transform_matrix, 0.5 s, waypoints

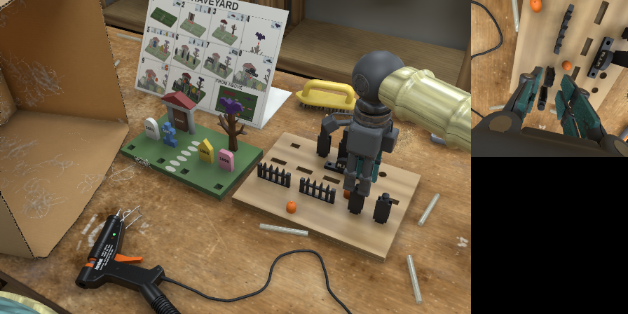R 656 -423 112, 0 0 -100, 91 -41 0, 33. Base. Camera -54 -280 782, 74 11 -66, 11 -99 -4
matrix: 0.411 0.911 -0.002 0.656 0.911 -0.411 -0.001 -0.423 -0.002 -0.001 -1.000 0.112; gripper: 0.033
base: 0.000 0.000 0.000

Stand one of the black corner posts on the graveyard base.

matrix: 0.411 0.912 -0.001 0.656 0.912 -0.411 0.000 -0.422 0.000 -0.001 -1.000 0.070
